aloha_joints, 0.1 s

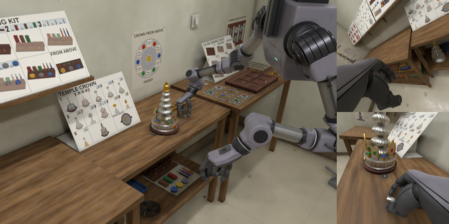R joints 4 41 49 92 -60 -55, 340 -518 14, -17 39 -91, 97 22 -8, 9, tips 15 30 125, 22 65 125, 5 43 74, -11 40 66, -27 38 59. L joints -34 4 137 0 -63 0, 297 288 197, 6 6 -100, -100 5 -5, 40, tips 15 -19 124, 23 -75 125, 5 -74 125, -11 -40 66, -27 -38 59. Torso joints 660. Base. Camera 499 1170 888, -3 -89 -45, -100 1 5
[-0.596, 0.078, 2.400, -0.002, -1.104, 0.001, 0.42, 0.015, -0.019, 0.124, 0.023, -0.075, 0.125, 0.005, -0.074, 0.125, -0.011, -0.040, 0.066, -0.027, -0.038, 0.059, 0.073, 0.723, 0.847, 1.604, -1.045, -0.951, 0.10, 0.015, 0.030, 0.125, 0.022, 0.065, 0.125, 0.005, 0.043, 0.074, -0.011, 0.040, 0.066, -0.027, 0.038, 0.059, 0.660, 0.000, 0.000, 0.000]

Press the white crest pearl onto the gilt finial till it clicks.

[-0.597, 0.079, 2.400, -0.001, -1.104, 0.003, 0.42, 0.015, -0.019, 0.124, 0.023, -0.075, 0.125, 0.005, -0.074, 0.125, -0.012, -0.040, 0.066, -0.027, -0.038, 0.059, 0.072, 0.722, 0.847, 1.602, -1.045, -0.950, 0.04, 0.015, 0.034, 0.125, 0.022, 0.061, 0.125, 0.005, 0.043, 0.074, -0.011, 0.040, 0.066, -0.027, 0.038, 0.059, 0.660, 0.000, 0.000, 0.000]
